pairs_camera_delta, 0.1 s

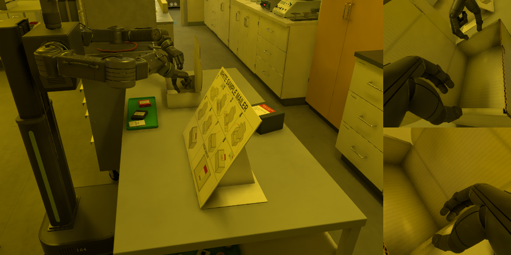R -40 -174 1406, 19 80 57, 81 -46 37, 28, tips 12 19 104, 20 60 105, 5 59 105, -8 34 56, -18 33 50. L -74 -294 1575, 21 93 31, -62 -12 78, 28, tips 12 -19 105, 20 -60 105, 6 -60 105, -9 -34 55, -18 -33 49. Base. Camera 621, -2 -87 -49

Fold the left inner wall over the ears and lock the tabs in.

R: position x=+1 y=+8 z=+4 rotation rx=+0.2 ry=+0.1 rz=+0.0 grip=+8 thumb thumb_x=+1 thumb_y=-9 thumb_z=+1 index index_x=+0 index_y=+0 index_z=+0 middle middle_x=+0 middle_y=+0 middle_z=+0 ring ring_x=+0 ring_y=+0 ring_z=+0 little little_x=+0 little_y=+0 little_z=-1 | L: position x=+7 y=+5 z=+1 rotation rx=+0.0 ry=-11.2 rz=-4.5 grip=-1 thumb thumb_x=+0 thumb_y=-1 thumb_z=-1 index index_x=+0 index_y=+0 index_z=+0 middle middle_x=+0 middle_y=+0 middle_z=+0 ring ring_x=+0 ring_y=+0 ring_z=+0 little little_x=+0 little_y=+0 little_z=+0 | base forward=+0 left=+0 turn_left=+0.0
